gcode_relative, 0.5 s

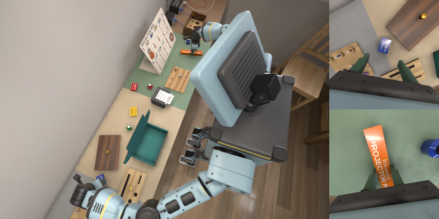R 365 -664 18, 1 0 -100, 31 -95 0, 34. L 551 535 119, 10 -7 -99, -59 -81 0, 80. Base. Camera 252 346 1098, 11 -36 -93, -93 -37 3

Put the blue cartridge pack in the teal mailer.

T1 G91 G1 X-1.1 Y12.4 Z82.0 A0.0 B0.3 C0.5 S20.1
T2 G91 G1 X15.4 Y-9.7 Z-68.8 A-0.3 B0.6 C-4.2 S80.3
